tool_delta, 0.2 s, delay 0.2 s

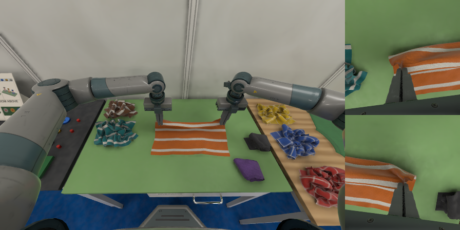R 279 559 444, 0 100 1, 100 0 0, 2. L -68 559 442, 0 100 1, 100 0 1, 3. Base. Head 0 48. Camera 1467, 0 75 67, 100 0 0

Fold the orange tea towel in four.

R479499506500500499498 L480498507500500500497 B500500500
